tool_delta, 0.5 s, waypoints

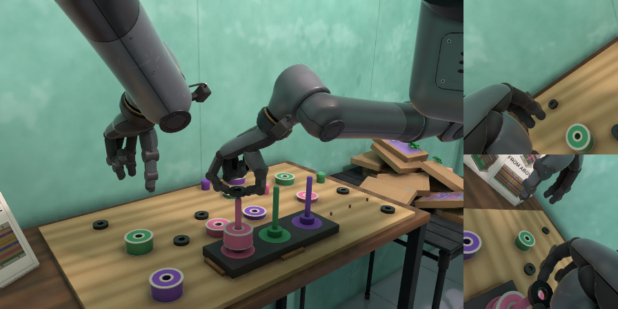R 12 298 692, 0 100 1, -92 0 40, 15, tips 17 24 108, 26 67 109, 6 45 63, -14 43 57. L -167 256 672, 0 100 0, 66 0 -75, 67, tips 17 -5 124, 27 -88 125, 6 -88 125, -13 -40 66. Camera 447, 0 31 95, 100 0 0

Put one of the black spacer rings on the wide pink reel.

R502499519500500500485t501505498i499491496m500500500r500500500 L500500500500500500501t500500500i500500500m500500500r500500500
